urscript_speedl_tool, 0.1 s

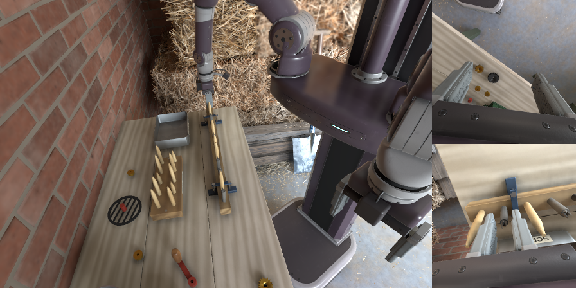R -81 581 930, 1 100 -1, 11 -1 -99, 27. L 225 409 207, 0 100 0, 56 0 -83, 94. Base. Camera 684, -6 67 74, 100 9 0

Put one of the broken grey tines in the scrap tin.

speedl(in_tool([0.003, 0.002, 0.069, 0.00, 0.00, 0.00]), a=5) # right
rq_move(182) # right
speedl(in_tool([0.000, 0.000, 0.000, 0.00, 0.00, 0.00]), a=5) # left
rq_move(0) # left
set_base([0.000, 0.000, 0.00])
